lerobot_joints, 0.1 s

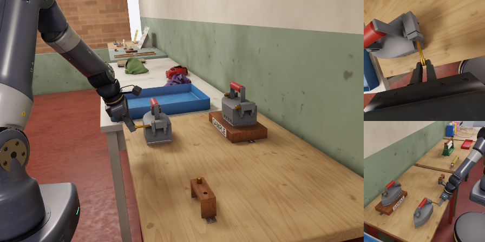R joints -68 35 96 -21 27 78, 282 460 89, 30 31 -90, 15 -95 -28, 13. Torso joints 484. Base. Camera 437 -608 471, 2 94 -33, 100 -4 -6
{"j1.pos": -68.1, "j2.pos": 35.1, "j3.pos": 95.8, "j4.pos": -20.6, "j5.pos": 26.7, "j6.pos": 78.3, "grip.pos": 11, "t1.pos": 484.4, "forward.pos": 0.0, "left.pos": 0.0, "turn_left.pos": 0.0}

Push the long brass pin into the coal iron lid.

{"j1.pos": -67.4, "j2.pos": 36.0, "j3.pos": 94.3, "j4.pos": -19.6, "j5.pos": 27.0, "j6.pos": 76.7, "grip.pos": 6, "t1.pos": 484.5, "forward.pos": 0.0, "left.pos": -0.1, "turn_left.pos": 0.0}
